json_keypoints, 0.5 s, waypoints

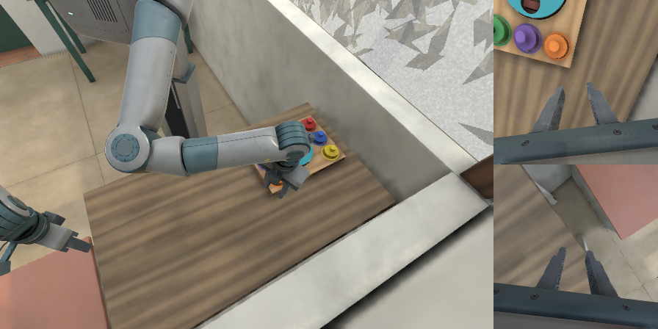R 657 73 99, 0 0 -100, -5 -100 0, 38. L 367 583 135, -1 0 -100, 43 90 -1, 44. Base. Camera 681 547 804, -49 -9 -87, -23 97 3
{"right": {"points": [657.0, 73.2, 219.0, 658.4, 102.1, 99.0, 655.5, 44.0, 99.0]}, "left": {"points": [368.1, 582.9, 254.8, 380.7, 611.5, 134.7, 353.5, 553.8, 135.0]}, "base": [0.0, 0.0, 0.000]}

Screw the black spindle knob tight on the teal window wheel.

{"right": {"points": [656.5, 73.5, 219.2, 658.0, 102.4, 99.2, 655.1, 44.3, 99.3]}, "left": {"points": [372.3, 582.1, 254.6, 385.6, 610.7, 134.5, 358.5, 552.9, 134.7]}}
